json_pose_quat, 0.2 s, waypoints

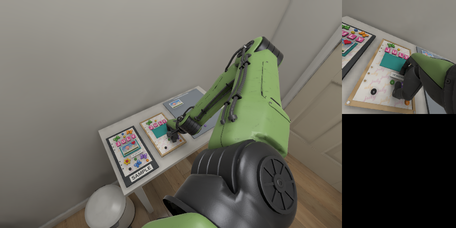R 354 -376 1, 3 15 -99, 86 -50 -6, 12, tips 17 28 106, 17 67 108, 7 43 74, -10 40 66. Base. Head -51 48. Camera 99 -62 624, 42 -52 -75, -78 -63 0
{"arm": {"position": [0.354, -0.376, 0.001], "rotation": [0.060, -0.866, -0.494, -0.049], "gripper": 0.012, "thumb": [0.017, 0.028, 0.106], "index": [0.017, 0.067, 0.108], "middle": [0.007, 0.043, 0.074], "ring": [-0.010, 0.040, 0.066]}, "base": [0.000, 0.000, 0.000], "head": [-0.893, 0.841]}

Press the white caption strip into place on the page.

{"arm": {"position": [0.353, -0.376, 0.000], "rotation": [0.061, -0.866, -0.494, -0.049], "index": [0.016, 0.066, 0.109]}, "base": [0.000, 0.000, -0.001], "head": [-0.891, 0.841]}
